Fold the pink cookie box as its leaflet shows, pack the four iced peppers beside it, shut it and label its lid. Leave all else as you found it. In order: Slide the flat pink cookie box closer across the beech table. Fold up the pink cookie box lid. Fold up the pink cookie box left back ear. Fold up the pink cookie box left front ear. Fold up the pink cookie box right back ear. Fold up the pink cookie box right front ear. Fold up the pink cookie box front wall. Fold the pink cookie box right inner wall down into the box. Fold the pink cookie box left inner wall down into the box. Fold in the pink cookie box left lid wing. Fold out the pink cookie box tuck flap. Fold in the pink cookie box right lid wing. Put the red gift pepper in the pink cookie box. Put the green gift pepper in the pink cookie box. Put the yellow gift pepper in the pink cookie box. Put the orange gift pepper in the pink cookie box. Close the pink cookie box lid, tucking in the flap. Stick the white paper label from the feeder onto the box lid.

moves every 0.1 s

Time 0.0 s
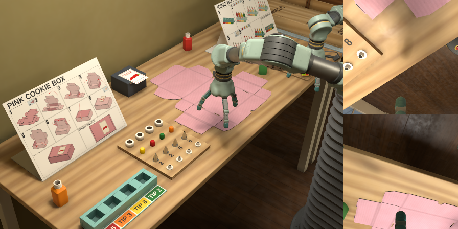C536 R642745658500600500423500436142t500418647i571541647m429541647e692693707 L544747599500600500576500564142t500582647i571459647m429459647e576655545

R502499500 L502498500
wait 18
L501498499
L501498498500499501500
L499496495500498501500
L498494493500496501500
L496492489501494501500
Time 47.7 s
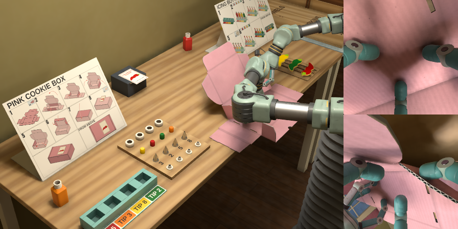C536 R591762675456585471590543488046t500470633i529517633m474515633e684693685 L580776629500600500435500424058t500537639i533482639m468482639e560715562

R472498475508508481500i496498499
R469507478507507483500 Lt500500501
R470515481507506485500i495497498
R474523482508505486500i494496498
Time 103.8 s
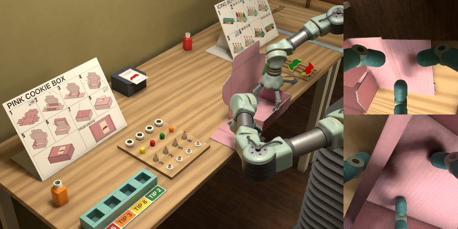C536 R604774655501600502437502423084t500451647i543525646m456526647e665685671 L566769584513591538468540414042t500529633i525486633m475486632e562714491

hold
Ri499498501
Rm503499500 L501499500
Rm503498500
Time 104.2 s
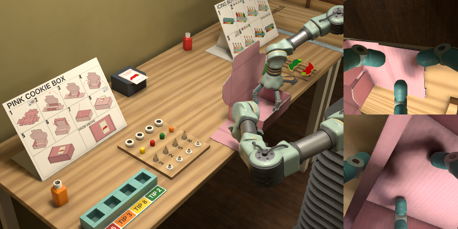C536 R604774655501600502437502423084t500451647i543525646m456526647e665685671 L567770581513590542473544414042t500529633i525486633m475486632e564713486

Rm503498500
L502504499502499499500
Rm504498500 L502512499507496498500
Rm504497500 L502519499512494497500
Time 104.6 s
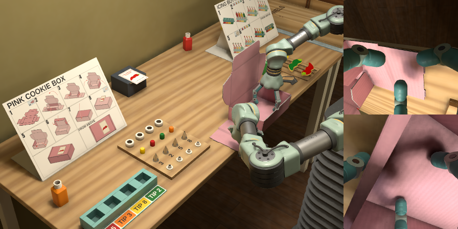C536 R604774655501600502437502423083t500451647i543525646m456526647e665685671 L567771580513589543474545415042t500529633i525486633m475486632e565713484

L502523499514494496500
L501520503511495497500
Ri498498502 L499512510507497498500
L497505516
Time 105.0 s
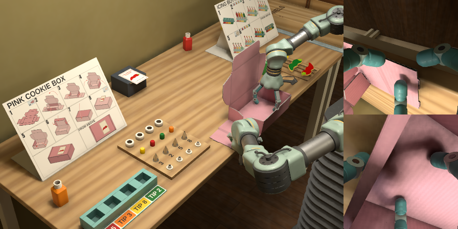C536 R604774655501600502437502423082t500451647i542524647m457525646e665685671 L567778581513581557482558421042t500529633i525486633m475486632e568713481

Rm504498501 L496501520501500500500
Ri499498501 L497494518496501502500
L500485513489503503500
Rm503498500 L503475509483505505500
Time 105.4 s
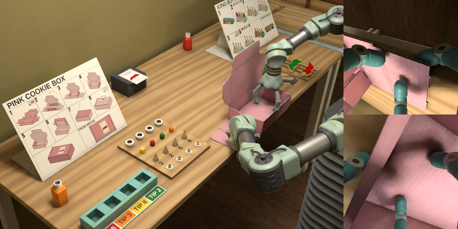C536 R604774655501600501437502423081t500451647i542524647m459524647e665685671 L565777587513583554481555419042t500529633i525486633m475486632e565717486

Rm502498500 L506467507480507506500
L510461510480509506500
Rm502499500 L515455516482510506500t500499499
Ri498498500 L521453522485510505500e480482558
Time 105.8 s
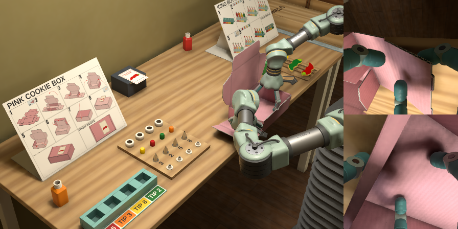C536 R604774655501600501437502423081t500451647i542524647m459524647e665685671 L568766590511594533470535411042t500530633i525486633m475486632e559716500

L526454527489510505500t500498499
L530459532491510504500
Rm501499500 L534465536494510503500
L536473539495510502500
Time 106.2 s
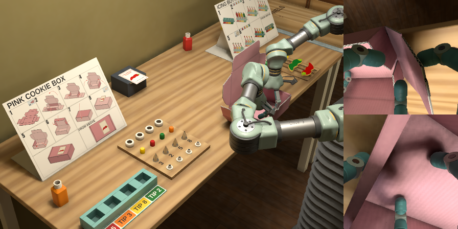C536 R604774655501600501437502423081t500451647i542524646m458524646e665685671 L576753599510597522458524412042t500529633i525486633m475486632e554709520

L537482540497509501500t500498500
L537491541498509501500
L536499540500508500500
L534507537500507500500
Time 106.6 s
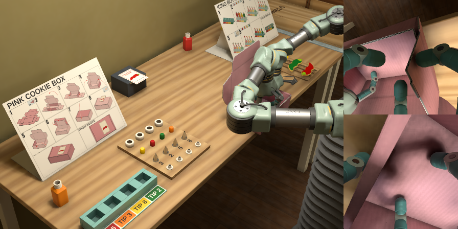C536 R604774655501600501437502423081t500451647i542524646m458524646e665685671 L588749612511598518449520416041t500528633i525486633m475486632e554707540

Ri498498501m501499501 L530516533500506500500
L516512518500506500500t500500499i501499500m499499501
Rm501500501 L495497496499506501500
L475481476499506501500t500504501i504498501m496498502
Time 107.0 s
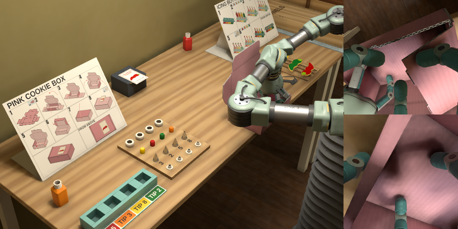C536 R604774655501600501437502423082t500451647i542525646m458524646e665685671 L595752620512598516444520420042t500529632i525485633m475485633e556709549

L463472465498506502500t500505502
L457474463497505502500t500505502
L451480467495503504500t500503501
L448487470495501504500t500507505i504497505m496497505
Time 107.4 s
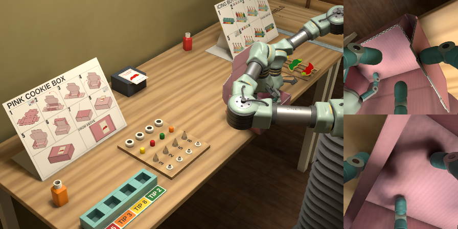C536 R604774655501600502437502423081t500451647i542524647m458524647e665685671 L580744608510599512438516423051t500534634i528484634m471484634e553701536

Rm500500501 L445492471495500504500t500504505
L445495469498500502500t500502504i503498504m497498504
L445498466500500500500
L456499470502500499500
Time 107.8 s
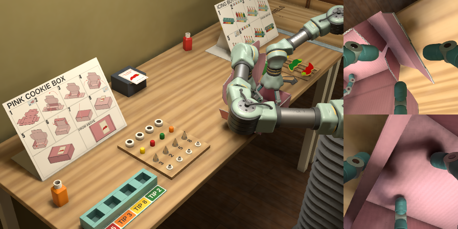C536 R604774655501600502437502423081t500451647i542525647m458524647e665685671 L562742597508599509437512423059t500538639i532481639m467481639e553697523

L473500481502500499500
hold
Rm499500500
hold
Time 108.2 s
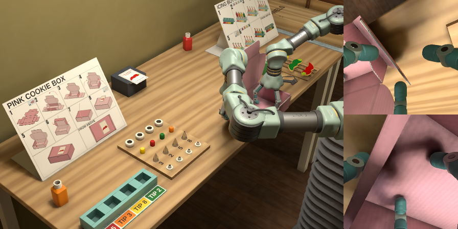C536 R604774655501600502437502423081t500451647i542524647m458524647e665685671 L555742592509599511438514423059t500537639i532481639m467481639e554697517

Rm499500500
L501499500
hold
hold
L501499501
hold
Rm500501500
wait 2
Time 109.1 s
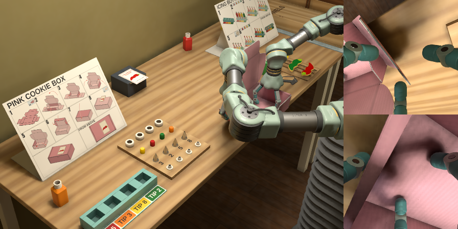C536 R604774655501600501437502423082t500451647i542525647m458524646e665685671 L555743593509599511438514423059t500538639i532481639m467481639e554697517

L497514495t500502502i501500502m499500502
Ri499497501 L493527491t500504505i504498505m496498505
Ri499497500m500500501 L497533496t500505507i505497507m495497507
L505527506t500504505i504498505
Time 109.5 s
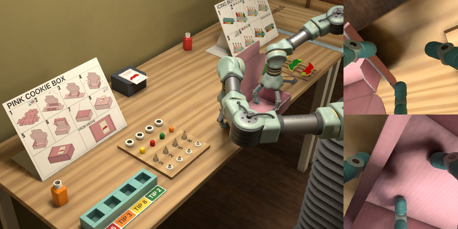C536 R604774655502600501437502423082t500451647i542525647m458524646e665685671 L553749591509599511438514423067t500541644i536479643m464479644e554701515

L517511520
L525496530499500501500t500515501i500500501
Ri499498501m499501501 L530485536t500503500i502499501m498498500
L531482537498500501500m497498500
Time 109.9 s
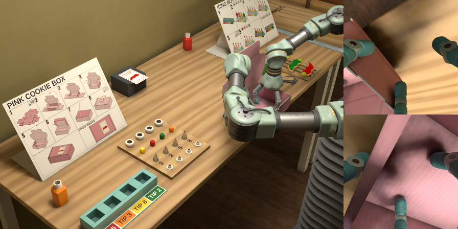C536 R604774655501600502437502423082t500451647i542525646m458524646e665685671 L560750600508599510438513423077t500550647i539478646m462478646e553702523

L532487538498500501500
L532494538498500502500t500500501i503498500m495497500
Ri499497501 L532503538497500503500t500501500
Rm499501501 L531511536495500504500i502499500
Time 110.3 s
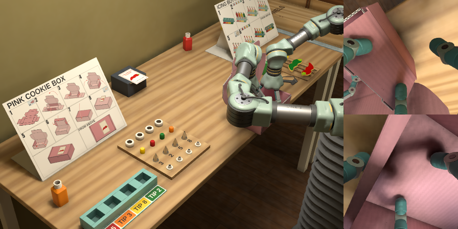C536 R604774655501600502437502423082t500451647i542525646m458524646e665685671 L571749613506600507437509423080t500548647i541476646m458476646e553701539

L527521532493500505500e509501550
L522529526493500506500i499500500m500499500e510505544
Re496505498 L514532518493500506500t500494499i492504499m508503499e509509535
Rm498501501 L508531510493500506500t500487498i484508497m517508497
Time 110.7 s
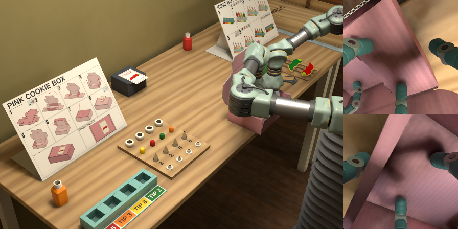C536 R604774655501600502437502423082t500451647i542525646m458524647e665685671 L577758621499600499437499422073t500545646i538479646m460478646e556702553

L502525505494500505500t500481496i477513494m524513494
L499520502495500505500t500482495i478512492m522512493
L498515501495500505500t500484495i483510492m517510493
L499515501495501504500t500484495i489507495
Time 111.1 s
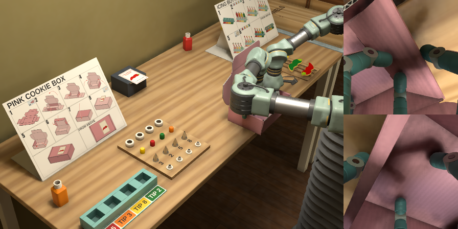C536 R604774655501600502437502423081t500451647i542524647m458524647e665685671 L576764621494599492438490422031t500534643i515491638m484490639e558704559

L499515502495501504500t500485494i491506488m509506489
L499515502496501504500t500486493i494504487m506505487
L498514501496500504500t500490493i501500492m500501491
L498513501496500503500t500495493i511494501m489496500
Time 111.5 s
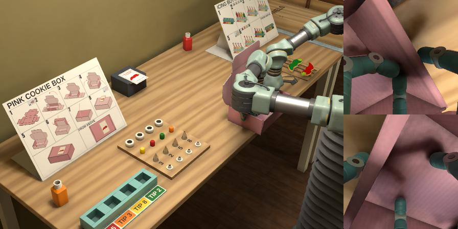C536 R604774655501600502437502423081t500451647i542524647m458524647e665685671 L575768621489598487438483423020t500531640i509494625m490493626e559704562

Ri500497501 L497513500496500503500t500500492i518490506m483492505
L497512500t500498494i515492507m485493507
Ri500497501 L497510499t500497495i512494505m488495505
Ri500497501 L496507498t500501499i503499502m497499502
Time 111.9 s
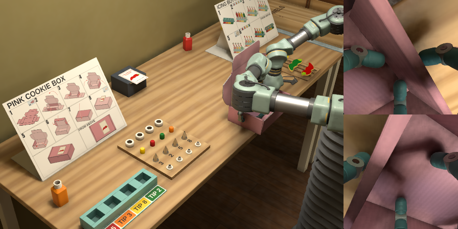C536 R604774655501600501437502423082t500451647i542525647m458524647e665685671 L574772621487598484439479424044t500531633i525484632m475485632e560705564

L496506497t500496499i493505497m507505497
L496506497501500499500t500491498i484510492m515510492
L496505497502500498500t500488496i481512489m518512489
L496504496503500497500t500489494i485510491m515510491
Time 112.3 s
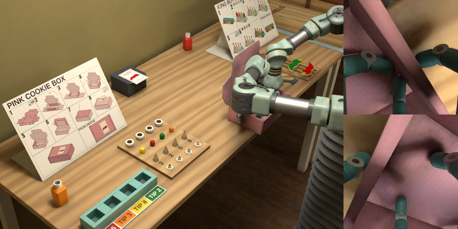C536 R604774655501600501437502423082t500451647i542525647m458525647e665685671 L573774620488598485438481424023t500527632i512490626m488490626e560707563

L496504496504500496500t500488494i490509495m511509495
Rm498501500 L495504495505500496500i493508498
L495505495506500495500t500488495m506509498
Rm498500500 L494507494506500495500
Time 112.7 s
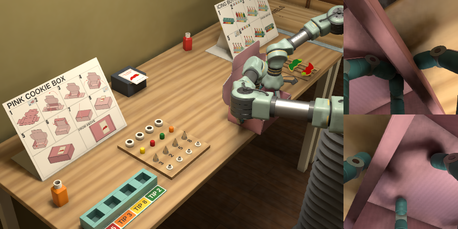C536 R604774655501600501437502423082t500451647i541526647m457525647e665685671 L573773620492599491437487423018t500525631i508489626m492489626e558709558

Ri501495500 L494508494505500496500
L494508494503500497500
L494508494
Ri502496501 L495507494
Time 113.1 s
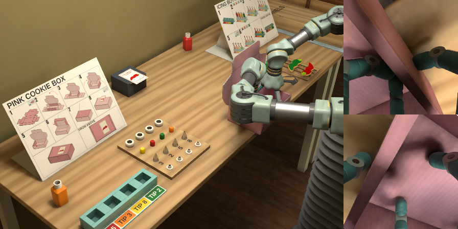C536 R604774655501600501437502423082t500451647i541523646m456526646e665685671 L572773620495600496437494423018t500523630i508488626m492488626e557710554

Ri502497501m500498501 L495506495500499499500
L496505495
Ri502499501
Rm501497500 L497504496
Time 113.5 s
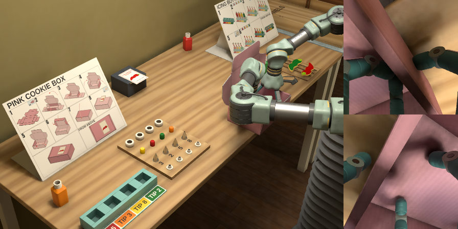C536 R604774655501600502437502423082t500451647i542522646m457526647e665685671 L572773620496600496437495422018t500523630i508488627m492488627e557710554

L497504496i494510496m506510496
Ri501500501
Ri501501501
hold
hold
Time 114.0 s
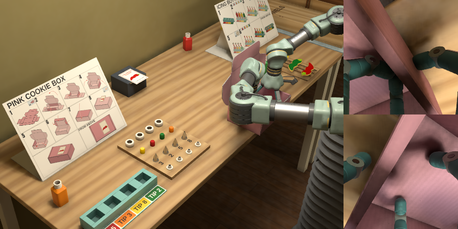C536 R604774655501600501437502423081t500451647i542523646m457524646e665685671 L572773619496600496437495422018t500523630i508488627m492489627e557710554

Ri502501502 L497504496t500488494i492512493m509512493
Rm500499501 L497503496i491512492m509512492
L497502496t500484493i488514491m512514491
L498501496
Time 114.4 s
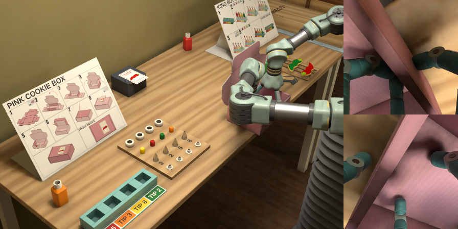C536 R604774655501600501437502423082t500451647i543524647m458524646e665685671 L572773619496600496437495422017t500523630i508489627m492489627e557710553

Ri500500501 L498500496
L499500497
Rm500500501 Lt500485491i486511489m514511489
Ri498501501 L501498500
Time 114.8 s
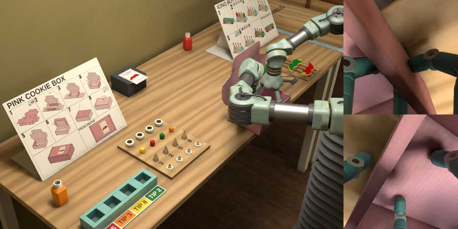C536 R604774655502600501437502423082t500451647i544524647m458523647e665685671 L571773618496600496437494422006t500517630i506495627m494495627e557710553

Ri498501500 Lt500487493i486508490m514509490
Ri497501500m500501500
Lt500486492i485509488m515509489
hold
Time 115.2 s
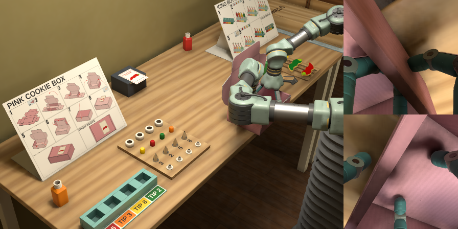C536 R604774655501600502437502422082t500451647i544524646m458523646e665685671 L571773618496600496437494422005t500517631i506496629m494496629e557710553

Ri496501501m500502501 L501500500
R503500501 Lt500486491i484509486m515509487
R503489501
R502477500i496500500
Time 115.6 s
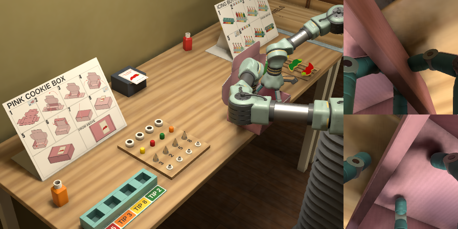C536 R604773655502600502437503423082t500451647i541525647m457525647e665684671 L571773618496600496437494422005t500517631i506496629m494496629e557710552

R502466499i499499500m501500500 Li485509487
R503458498i501499499
R505453498m500499499
R505455489501494500500t500492500i509504500m493504500
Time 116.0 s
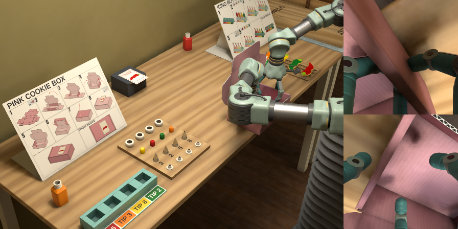C536 R605759655502600503437504422081t500451647i541524646m458525647e667676670 L571773618496600496437495422005t500517631i506496629m494495629e556710552

R506463473502484500500t500483500i516509500m485508500
R507474456503473500500t500483500i516509500m485509500
R508481444505466501500
R509485440505462501500
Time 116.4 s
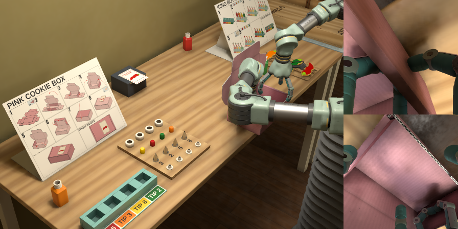C536 R607751641500600507463507408117t500433647i557533647m443533647e667667666 L571773618496600496437495422005t500517631i506495629m494495629e556710552

R509486438505461501500
R505490441505460500500t500503500i498499500m502499500e481483469
R499496445505460500500
R492502451506460500500
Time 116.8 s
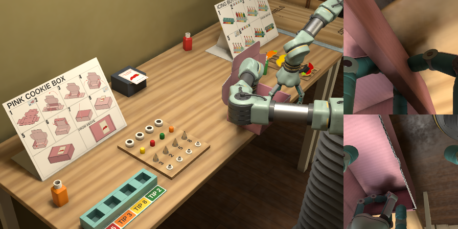C536 R608748622495599513507513401114t500435647i557533647m444533647e661660656 L571773618496600496437495422005t500517631i506495629m494495629e556710552

R488507455505461500500
R485509458505461501500t500497500i502501500m498501500
R483511459505460501500
R479514463505460501500
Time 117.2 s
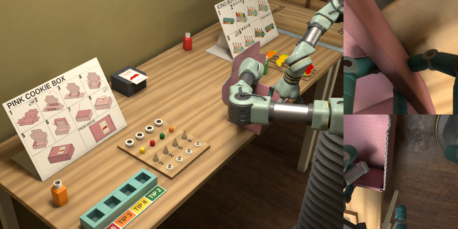C536 R602751607488598515550519416117t500433647i558533647m443534647e653661645 L571773618496600496437495422005t500517631i506495629m494495629e557710553

R474518468505461501500
R475518477504468501500
R484512487
R493505494501491501500
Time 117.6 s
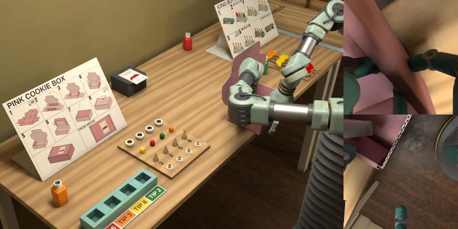C536 R595757600483597514574522437118t500433647i558534647m442534647e647665637 L571773618496600496437495422005t500517631i506495629m494495629e557710553

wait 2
R502499500500500500500
hold
R501500500
R501504500
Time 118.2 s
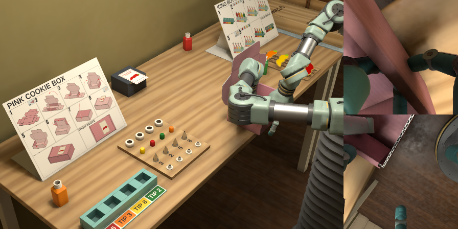C536 R594757600482597514576523439118t500433647i558534647m442534647e646666637 L571773618496600496437495422005t500517631i506495629m494495629e557710553

R500510499
R500513499
R501513499
R501512500
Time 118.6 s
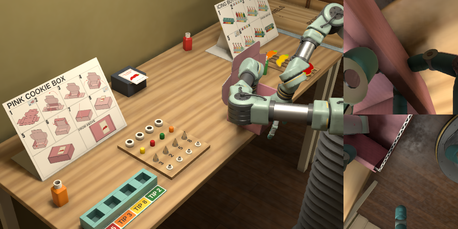C536 R594761599482597514576523439118t500432647i558534647m442534647e645668637 L571773618496600496437495422005t500517631i506495630m494495629e557710553

R501512500
R501514500 Lt500486491i485510486
R501516501
R501515501t500503501 Lm515510486
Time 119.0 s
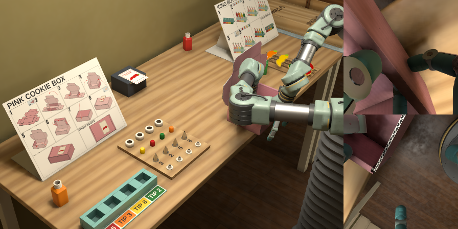C536 R594763599479596516575526439121t500429646i558534647m442534647e644669636 L571773618496600496437495422005t500517631i506495630m494495630e557710553

Rt500506501
Rt500508502
Rt500510502
Rt500511503
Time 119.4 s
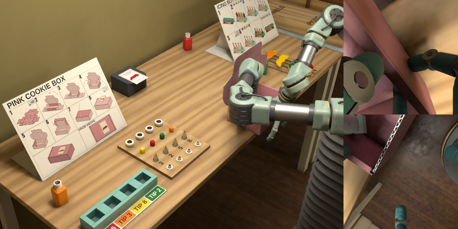C536 R593764599477596517574529439122t500427645i558534647m442534647e644669635 L571773618496600496437494422005t500517631i506495630m494495630e557710553

Rt500512503
Rt500513503
Rt500514504
Rt500515504
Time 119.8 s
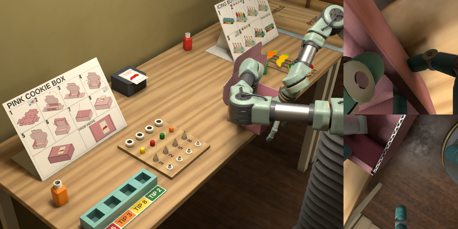C536 R593764599477596517574529439121t500428645i558534647m442534647e644669635 L571773618496600496437494422005t500517631i506495630m494495630e557710553

Rt500516504
Rt500517503
hold
Rt500518503
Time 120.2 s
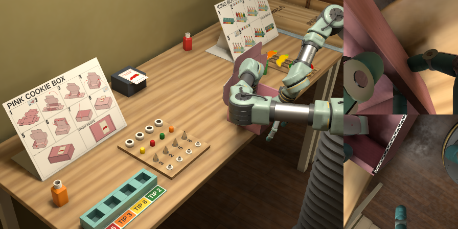C536 R593763600477596518574529439121t500429646i558534647m442534647e644669635 L571773618496600496437494422005t500517631i506495630m494495630e557710553

hold
Rt500519503
Rt500519502
Rt500520502
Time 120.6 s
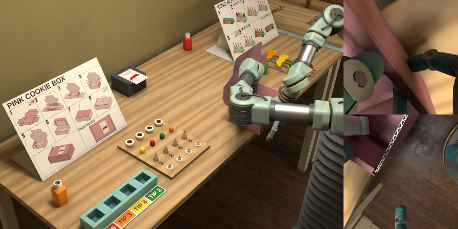C536 R593763600477596518574529439120t500430646i558534647m442534647e644669635 L571773618496600496437494422005t500517631i506495630m494495630e557710553

R504506500 Lt500482488i481512480m519513480
R505497499t500520502 Lt500481486i480513478m520513478
R505487498 Lt500479486i478514477m521514477
R505478497t500519502
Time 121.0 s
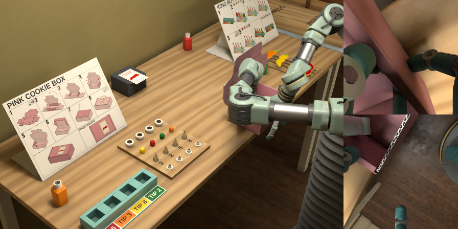C536 R593761600479597516575526439112t500442648i558534647m442534647e645668636 L571773618497600496437495422005t500516631i506495630m495495630e557710553

R508476499t500514501 L500499502
R512478504t500497500 L497500504
R517484508t500486499 L494500507
R519487511t500485498 L492500508
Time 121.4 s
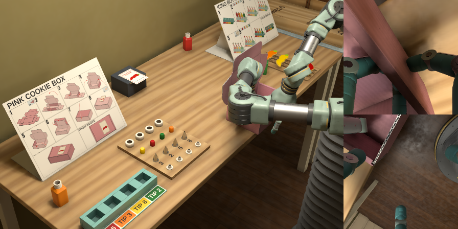C536 R597755601482597514576523439113t500441648i558534647m442534647e648664638 L570773619497600496437495422005t500516632i506494631m495494630e557710553

R520489511t500489498 L490500508
R520489511 L490500508t500480485i478515476m521515476
R516490512499504499500t500507500i496498500m506496500 L491500507t500489493i487508489m512509489
R510491514498511499500t500508500m507495500 Lt500500499i499500500m501500500
